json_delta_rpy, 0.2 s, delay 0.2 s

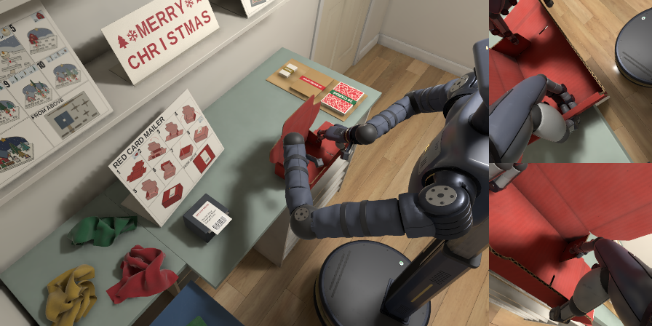R 418 -180 909, 3 -25 -97, 98 -16 8, 96, tips 16 -8 123, 24 105 125, 7 105 126, -10 40 66, -21 39 60. L 484 29 897, 8 37 -93, 19 91 38, 6, tips 17 -38 121, 22 -58 123, 5 -59 121, -10 -40 62, -21 -39 56. Base. Camera 269 816 2033, 29 -53 -79, -88 -48 0

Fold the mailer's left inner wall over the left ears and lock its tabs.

{"right": {"grip": 0.87, "middle": {"middle_x": -0.2, "middle_y": 1.5, "middle_z": -0.6}}, "left": {"position": {"x": 0.1, "y": 1.2, "z": -0.2}, "grip": 0.00, "thumb": {"thumb_x": -0.9, "thumb_y": -2.0, "thumb_z": -0.6}, "index": {"index_x": -0.1, "index_y": 1.0, "index_z": 0.3}, "middle": {"middle_x": -0.5, "middle_y": 2.0, "middle_z": -1.2}, "ring": {"ring_x": 0.1, "ring_y": -1.0, "ring_z": -1.4}, "little": {"little_x": -0.6, "little_y": -0.1, "little_z": -1.5}}}
